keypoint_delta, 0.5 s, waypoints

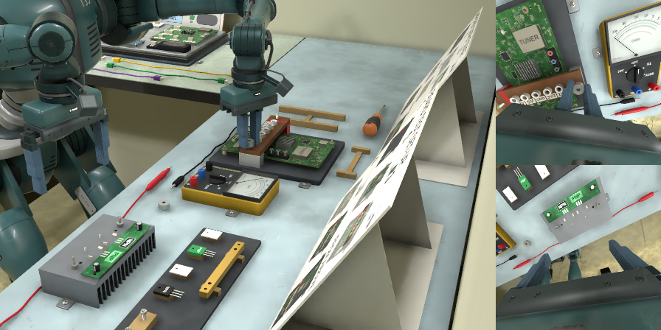R -270 453 868, 0 100 0, -61 0 -80, 110. L 2 545 1178, 0 100 0, -78 0 -63, 19. Base. Camera 1413, 0 46 89, 100 0 0

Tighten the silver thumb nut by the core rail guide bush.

R500500500 L501500500511500519489500481
